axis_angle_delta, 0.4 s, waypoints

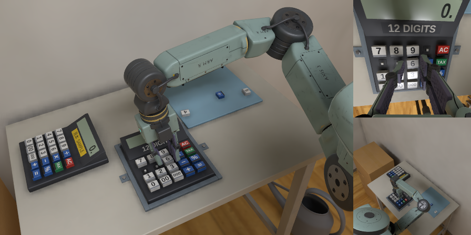R 536 292 873, 1 -12 -99, 6 -99 12, 30. Base. Camera -9 459 1510, 70 -26 -67, -38 -92 -4

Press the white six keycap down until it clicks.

position: -0.1 1.6 0.1; rotation: 1.00 0.08 0.00 9.5
base: 0.0 0.0 0.0
